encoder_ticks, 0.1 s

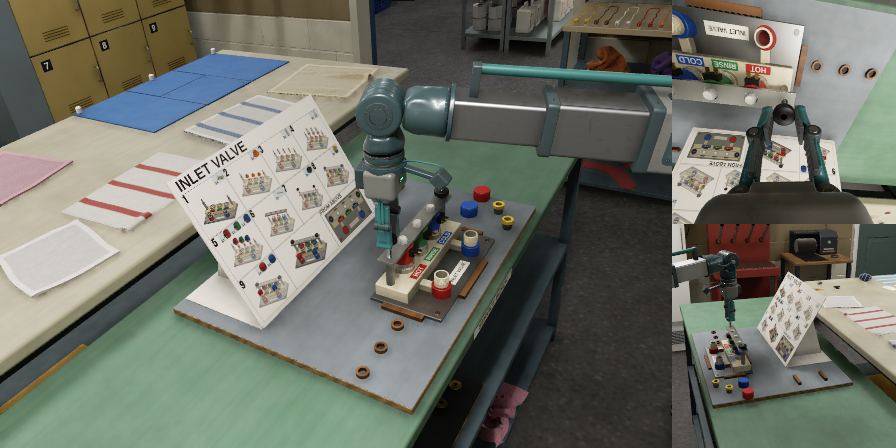R joints -20 95 107 107 0 -95 -169, 681 227 156, 0 0 -100, -15 99 0, 28. Torso joints 632. Camera 289 939 709, 48 -69 -54, -85 -52 -9
1822,3133,107,107,2046,963,124,28,632

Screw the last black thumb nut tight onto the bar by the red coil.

1822,3130,107,107,2046,966,125,16,632
